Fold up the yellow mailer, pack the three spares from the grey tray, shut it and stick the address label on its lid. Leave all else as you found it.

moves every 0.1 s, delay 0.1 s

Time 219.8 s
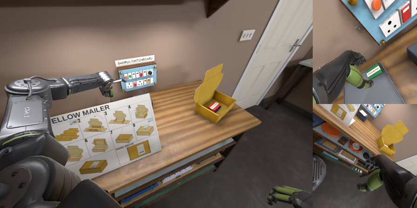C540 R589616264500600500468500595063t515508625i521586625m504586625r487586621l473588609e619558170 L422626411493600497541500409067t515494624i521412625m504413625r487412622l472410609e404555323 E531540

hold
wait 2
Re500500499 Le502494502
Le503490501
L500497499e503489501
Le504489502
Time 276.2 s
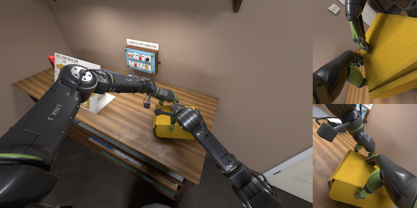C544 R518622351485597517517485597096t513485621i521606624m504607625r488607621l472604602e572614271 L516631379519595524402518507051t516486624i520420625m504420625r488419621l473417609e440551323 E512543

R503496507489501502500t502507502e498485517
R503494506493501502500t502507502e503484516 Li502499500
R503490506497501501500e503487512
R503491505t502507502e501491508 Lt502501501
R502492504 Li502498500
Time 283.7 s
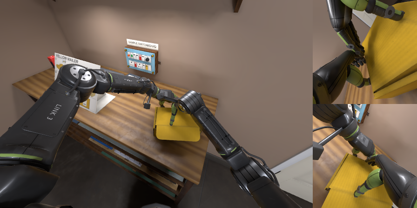C544 R519618354483598503519500598096t516488623i521606624m504607625r488607621l472604602e571606280 L516631378519595524402518508052t515487625i521419626m504420625r488419621l473417609e440550323 E512543

hold
hold
hold
hold
Li500500501
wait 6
Rm500501500 Li500500499
hold
hold
hold
hold
hold
R501494492506498499500
R502489485511496498500
R502487482513495498500m500499500
R502487482514495498500m500499500
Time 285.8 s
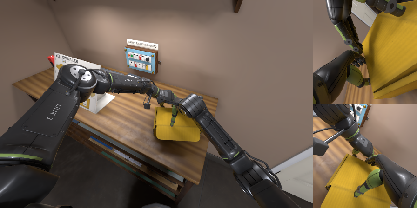C544 R519616352484598509517494598096t516488623i521606624m504607625r488607621l472604602e574608277 L516631378519595524402518508052t515487625i521420625m504420625r488419621l473417609e440550323 E512543

R501487483514495498500 L502499498501498500500
R501489482514495498500 L504499498501497500500
R500496476516497498500 L505499497500497500500
R499502469518499499500 L506499496500496500500
R498504465520500499500e514518461 L506499496500496500500
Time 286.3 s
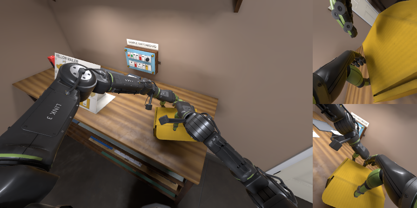C544 R520610343486592537507464593096t516488623i521606624m504606625r488607621l472604602e582613267 L517631378518595525402518504052t515487625i521420625m504420625r488419621l473417609e440549323 E512543

R497505466520500499500e513515460 L505498496500497500500
R498512478515500499500e509511465 L503498498500498500500
R499519489511500499500e506508472
R499522494509500499500e504507476
R499521495508500499500e502506479
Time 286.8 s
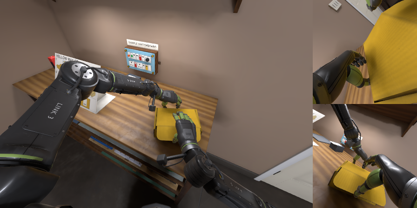C544 R519615331487576564506436577096t516488623i521606624m504606625r488607621l472604602e588621248 L519631377517595526402517500053t515487625i521420625m504420625r488419621l473417609e441548324 E512543

R500513496505500500500e501503487
Re501500496
hold
Lt501499499
hold
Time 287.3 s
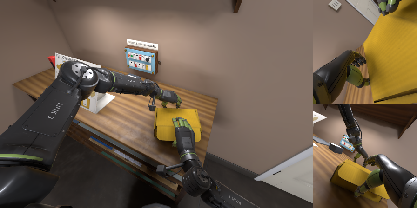C544 R519621329487571569505431572096t516488623i521606624m504606625r488607621l472604602e589622241 L519631377517595526402517500053t514487625i521420625m504420625r488419621l473417609e441548324 E512543

hold
Lt501500500
hold
hold
Lt502501501
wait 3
R500499500 Lt501500500
R500502506501500500500
R500505511502500500500
R501503512
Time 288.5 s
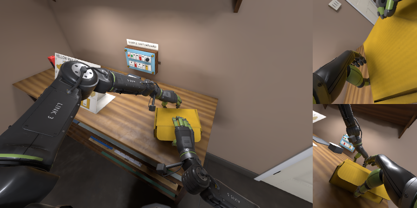C544 R519621331487571570505430571096t516488623i521606624m504606625r488607621l472604602e589622242 L519631377517595526402517500052t515487625i521420625m504420625r488419621l473417609e441548324 E512543

R501499511
R501497511
R501497511
R501497511
R501495511t500504501
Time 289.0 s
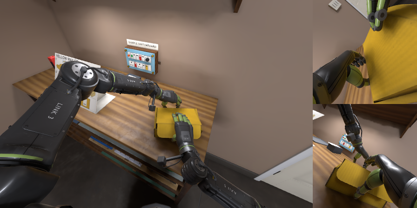C544 R519622337487570570505430571096t515485622i521606624m504606625r488607621l472604602e588622245 L519631378517595526402517500052t514487624i521420625m504420625r488419621l473417609e441548324 E512543

R501495511t500505502 Lt503500500
R501495511t500506502
Rt500507502 Lt504500500
Rt500507502
R500499500 L500499497
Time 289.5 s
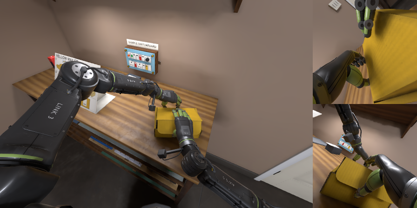C544 R520620342487570570505430571096t515487622i521606624m504606625r488607621l472604602e587621249 L519631378517595526402517500053t514487624i521420625m504420625r488419621l473417609e441548324 E512543

Lt505499500
Rt500506502
hold
Li500500501
Lt505500501
hold
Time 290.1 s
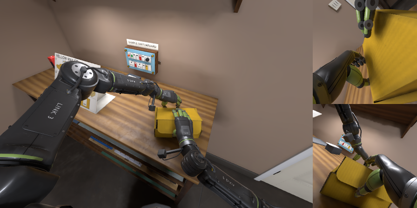C544 R519620342487570570505430571096t515488623i521606624m504606625r488607621l472604602e587621249 L519631378517595526402517500052t514486624i521420625m504420625r488419621l473417609e441548324 E512543

L500499497500499500500t506500500i501500500
Rt501505501 Lt506499500
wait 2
Rt501503501 Li499500499
R500498501
R500496503e501497507
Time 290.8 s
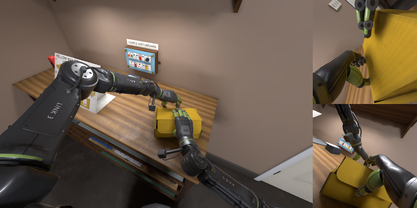C544 R519620342487570570505430571096t515489623i521606624m504606625r488607621l472604602e587621249 L519630378517595526402517500052t515487624i521420625m504420625r488419621l473417609e441548323 E512543

R500494504500500500500
R501493505499500500500t502506502
R501492507
R501490509498501500500
R500490511496500500500t501505501
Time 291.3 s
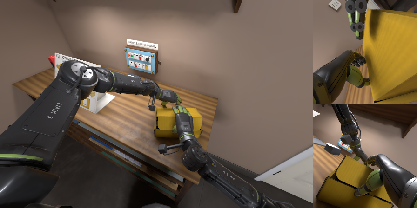C544 R520617345487571569505431572096t516489623i521606624m504606625r488607621l472604602e587619253 L519630378517595526402517500052t515487624i521420625m504420625r488419621l473417609e441548324 E512543

R500493510497500500500t501505501
R501497508498500500500
R501498507498500500500 Lt505500500
R500498507498500500500t500503500
R500499507497500500500t500501500
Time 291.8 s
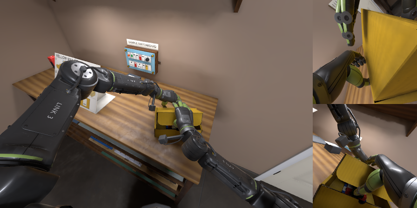C544 R520615350487575564505436576096t516491624i521606624m504606625r488607621l472604602e587617258 L519630378517595526402517500052t515487624i521420625m504420625r488419621l473417609e441548323 E512543

R501500507496501501500t500501500
R501500507496501501500
R500500506496500500500
hold
hold
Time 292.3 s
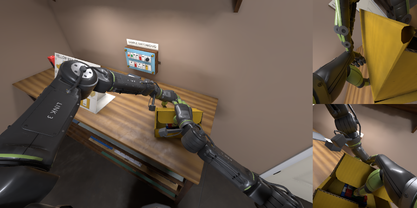C544 R520615353487580559506441581096t516490623i521606624m504606625r488607621l472604602e586615262 L519630378517595526402517500052t516487624i521420625m504420625r488419621l473417609e441548323 E512543

Rt500502500
hold
Rt499501500
Lt503499500
hold
hold
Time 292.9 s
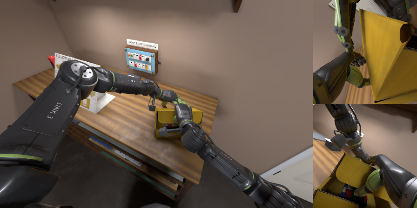C544 R520615353487580559506441581096t515490623i521606624m504606625r488607621l472604602e586614263 L519630377517595526402517500052t516487624i521420625m504420625r488419621l473417609e441548323 E512543

Li500500501
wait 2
Rt501502500 Lt502500501
hold
Rt500507503i500496502m500496500r500496500l500498501
R501501501496498500500i500483502m500488500r500488500l500491505 Lt502499500
R502504503490496501500t500507502i500484501m500488500r500488500l500492504
R502504504487497501500t500502500m500488500r500488500l500493503
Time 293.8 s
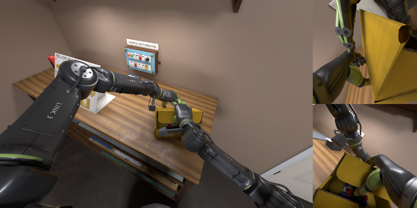C544 R520616353487580558505442581096t515491623i521604625m504604625r488604622l472603603e586614263 L519630377517595526402517500053t515488625i520419626m504420625r488419621l473417609e441548323 E512543

R501504503486499501500t500503501i500507500m500502500r500497500e502486516
R500502501487499501500t499507502i500506501m500503500 L500500498
R500501500489499500500
R500499499491500500500t500511501i500496500m500498500r500498500l499501500
R500497498493500500500r500499500 Lt502499499
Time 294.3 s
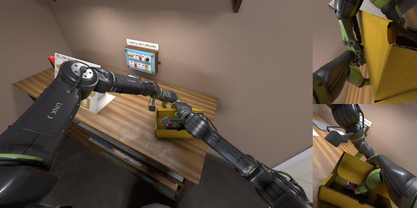C544 R521619354483592535502465594085t515496625i521596626m504596625r488593622l473591608e587608270 L519631377517595526402517499053t515487625i520419626m504420625r488419621l473417609e441548323 E512543

R500496498495500500500
R500495497495500500500t500505500i500497500m500497500
R500494496495500500500t500506500i500496500r500497501
R499493495495500500500t500507501m500496500
R499493496495500501500t500509501i500494501m500495500l500499500 Lt499501501
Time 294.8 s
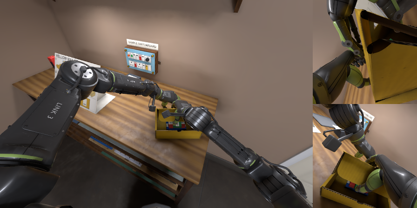C544 R521617353484595525503475597079t515501625i521593626m504596625r488595621l472592608e586605274 L519631377517595526401517499052t517486624i520419626m504420625r488419621l473417609e441548323 E512543

R500494497495500501500t500510501i500494501m500495500
Rt500510500i500493500m500495500 Lt498501500
R500498498t500510500i500493500m500495500r500497500 Lt499500500
Rt500510500i500492500m500494500r500496500l500499501
Rt501511499i500491500m500493499r500496500l500497501
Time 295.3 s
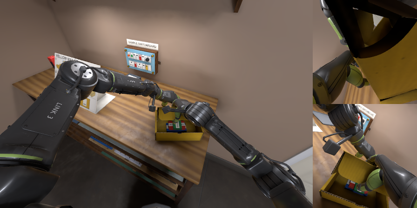C544 R521615352483596520503480598071t515506625i521591626m504593625r488593622l472591608e586604276 L519631377517595526402517499053t515487624i520419626m504420625r488419621l473417609e441548323 E512543

R500500499499500500500t501512499i499489500m500492499r500495500
Rt501513499i499489500m500491500r500495500l500496500
Rt501515498i499487499m500491500r500498500l500495500
R500500498t501512499i500489499r500498500l500495500
Rt502506500i500493500m500494500
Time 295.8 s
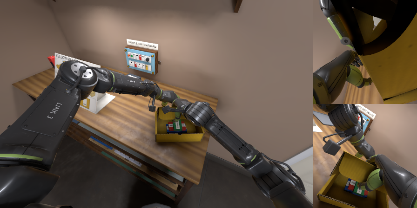C544 R521615352483596520502480598057t515514625i521585626m504587625r488589622l472585609e586603276 L519631377517595526402517499053t515487624i520419626m504420625r488419621l473417609e441548323 E512543

Rt502500500i500497500m500497500l501500500
R500501498499500500500t502499500i500498500
R501502496504499500500t500501500i500499500m500499500l500499500
R502503493511498500500i500500499m500501500r500501500l499500500
R502504492510498501500t499501500i500502500m500503500r500503500l499503500
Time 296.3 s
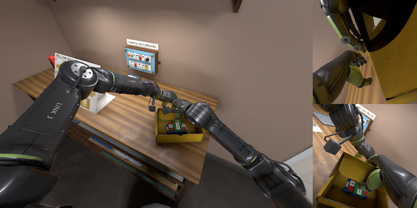C544 R521615351484596523501477597057t515512625i521584625m505586625r488588622l473584609e586604275 L519631377517595526402517499053t515487624i520419626m504420625r488419621l473417609e441548323 E512543

R501504493t499498500i500504500m500505500r500506500l500506500
R500504493t500485500i500514500m500514500r500511500l500513497
R500504493501500500500t501477498i500523497m500521499r500513500l500517493
R500503494500500500500t501478497m499516499
R500503495498500500500t501480494i500507499m499506500r500507500
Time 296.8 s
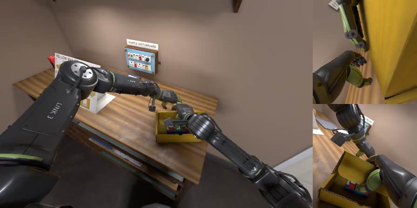C544 R521618348482593532500468595087t515498625i521599625m505601625r488599622l472597606e589608269 L519631377517595526402517499053t515487624i520419626m504420625r488419621l473417609e441548323 E512543

R500502496497500500500t501488495 L501499497
R499501496497500500500t500494497 L502499494
R499500497497500500500t502501500i500498501 L502499493
R500499496497500500500t501505502 L501499493
R500499496497500500500t499508503 L501499493
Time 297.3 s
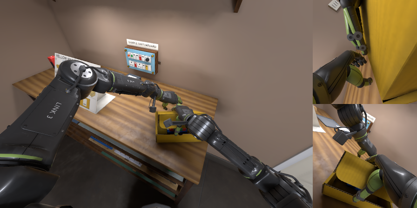C544 R521619346483595527500473596096t517478618i521606624m504607625r488606622l472602604e589608269 L520631376517595526402517499053t515487624i520419626m504420625r488419621l473417609e441547323 E512543

R500498495t498508503 L501498493
R500498495t499508503 L501499495
Rt500507502m501498500
Rt502506502m501497500
Rt503505501
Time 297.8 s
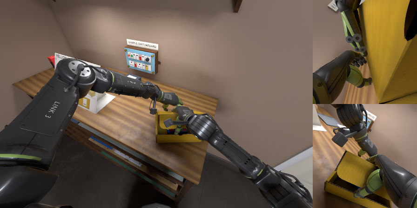C544 R521619344483595524500475597096t516488622i521606624m504609625r488608621l472602604e589608269 L521631373517595526402517499053t515487624i520419626m504420625r488419621l473417609e440546323 E512543

Rt501504500i499500500m500496500r499498500
Rt500503500
Rt500502500m500496501r499498500
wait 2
Rr500498501
Rm499496501l500502499
hold
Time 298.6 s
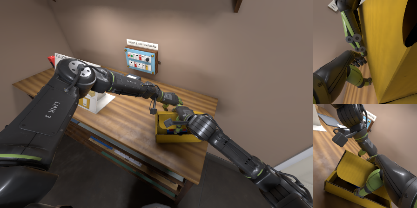C544 R521619344483595524499475597096t517491622i521606624m504607625r487607621l472603603e589608269 L521631373517595526402517499053t515487624i520419626m504420625r488419621l473417609e440546323 E512543

hold
Rm500495501
hold
hold
Rt500502501r500498501
hold
hold
hold
Rr501497500
Rt500502500
Rm500494500
hold
Rt499502500
Rm500495501r500498501
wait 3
Rm499495501r499498501
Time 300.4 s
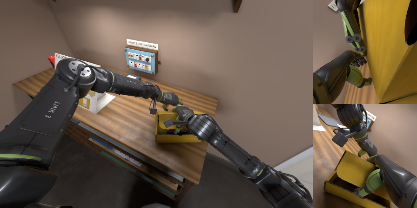C544 R521619344483595525500475597096t516492622i521606624m504606625r487607622l472604602e589608269 L521631373517595526402517499053t515487624i520419626m504420625r488419621l473417609e440546323 E512543

hold
Rt499501501
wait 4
Rm500494501r501498500
hold
hold
Rm500494502
hold
hold
R500502501m500494501
R500504503498500500500
R500504504496500500500
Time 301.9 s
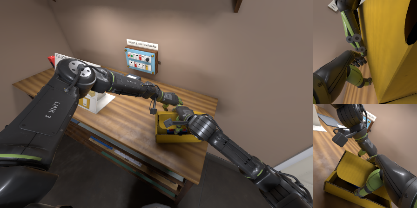C544 R521619345483595525500475597096t516491623i521606624m504606626r488606621l472604602e589608269 L521631373517595526402517499053t515487624i520419626m504420625r488419621l473417609e440546323 E512543

R500504504494500500500
R500504505493500500500r499500501
R500503505492500500500m500496500
R500502504492500500500
R500502503492500500500
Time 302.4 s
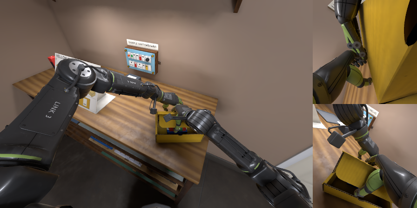C544 R521620347483597517500482598096t515490623i521606624m504606625r487607622l472604602e588606272 L521631373517595526402517499053t515487624i520419626m504420625r488419621l473417609e441547324 E512543

R500502503491500500500m499496501r500499500
R500502503491500500500
R500502502492500500500m499497502
R500502501491500501500
R500502501491500501500
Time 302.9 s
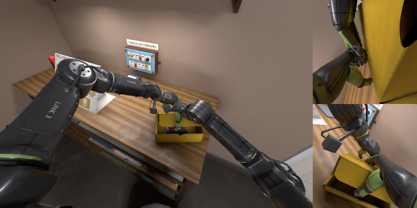C544 R521620348483598507499493600096t515490623i521606624m505605625r487607622l472604602e585603276 L520631374516595526402517499053t515487624i520419626m504420625r488419621l473417609e441547324 E512543

R500503502491500500500
Rm498497501
R500505501494500500500
R500505500m498498501e499495505 L502497495
hold
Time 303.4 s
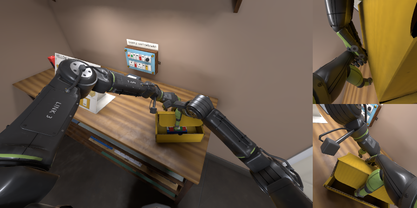C544 R521619349483598501500499600096t515490623i521606624m504605626r487607622l472604602e584602279 L520631374516595525401517498053t515487624i520419626m504420625r488419621l473417609e441547324 E512543

Rr501499500
Rm498498500
Rt501503500m498499500
hold
Rr500499500
Rt501502501
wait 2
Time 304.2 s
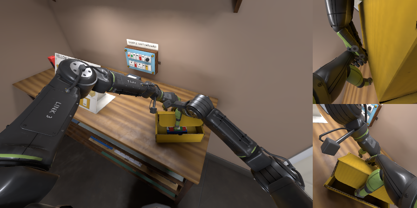C544 R521619348483598501500499600096t515490622i521606624m504606625r488607621l472604602e585601279 L520631374516596525401517498053t515487624i520419626m504420625r488419621l473417609e441547324 E512543

Rm499499500
hold
Rt502503501m499500500
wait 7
Rr499499501
Rm498500500
hold
hold
hold
Rm499501500
Rr500498500
hold
hold
hold
Rr501499500
Rm499500501
hold
Rr500498501
R500504501 L502497496501501500500
R500502501m499499500 L502497496495501500500
R501500502497500500500 L503497498489501499500
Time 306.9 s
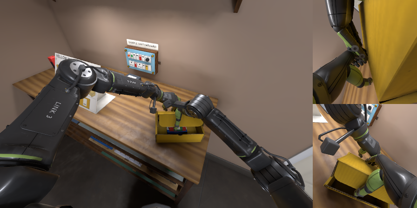C544 R521619348483598500500500600096t516490623i521606624m504607626r488607621l472604602e585601279 L520631374516596525401517498053t515487624i520419626m504420625r488419621l473417609e441547324 E512543

R500500502496500500500 L503498500487501500500e511512501
R500500500495500500500m500498500 L501499501487500500500
R500500500494500500500m500497500 L499499500489500500500
R500501500493500500500 L500499499492500500500e507512500
R500501499492500500500
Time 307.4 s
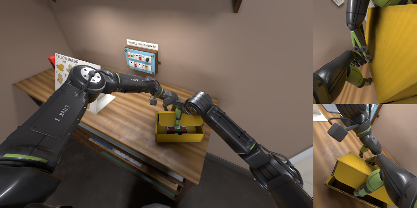C544 R521618349483598496500505600096t517490623i521606624m504608625r488608621l472604602e584599280 L521631373517599502402517495053t515487624i521419626m504420625r488419621l473417609e446552324 E512543

R500502499492500500500t500503500i501500500m500496501r499497501
R500503500494500500500 L499498500
R500504499494500500500m499495501
hold
Rm499494502r499496502
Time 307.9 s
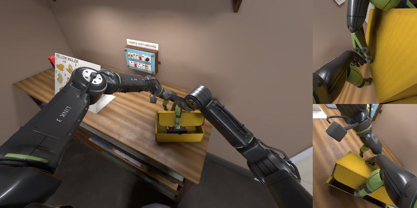C544 R521617349483598488500512599096t517491623i521606624m504609624r488608621l472604602e582597283 L521631373517599499402516495053t515487624i520419626m504420625r488419621l473417609e446553324 E512543

Rm499493502
Ri500499500r499495502
R500505498m500493502
Rt499502501m500492502r499495501
Ri500501500
hold
Ri500502499m500492502
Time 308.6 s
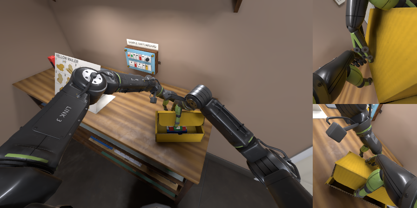C544 R521617349483598488500512599096t516488622i521604625m504608625r488607622l472604602e582597283 L521631373517599499402516495053t515487624i520419626m504420625r488419621l473417609e446553324 E512543

hold
hold
Rm500491502
Rt499504500
Ri500503499
Rt498503500m500491502
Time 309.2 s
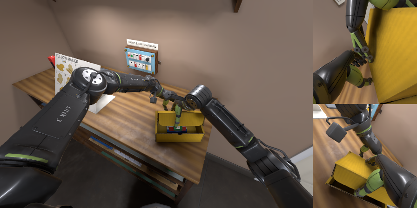C544 R521617349483598488500512599096t517490623i521604625m504608625r487607621l472604602e582597283 L521631373517599499402516495053t515487624i520419626m504420625r488419621l473417609e446553324 E512543

hold
Rt498502501m500490502
Ri500499500
Ri500499500
hold
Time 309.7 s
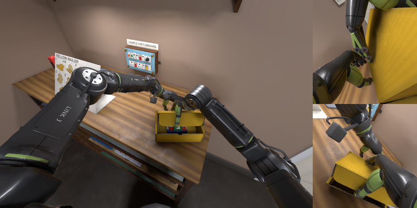C544 R521617349483598488500512599096t516489622i521606624m504608625r487607621l472604602e582597283 L521631373517599499402517495053t515487624i520419626m504420625r488419621l473417609e446553324 E512543

Rm500489502
Ri500502499
Ri500503499
hold
Rm500489502
